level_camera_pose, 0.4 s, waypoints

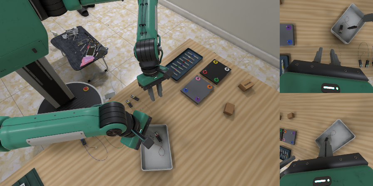R 34 569 155, 53 85 0, -42 27 -87, 2. L 63 579 330, 21 92 -34, -85 0 -53, 28. Camera 691, -1 86 51, 100 1 0
R508642289553585500458527413002 L516645333521592466415500447028

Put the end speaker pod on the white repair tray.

R511652284554583490461514409000
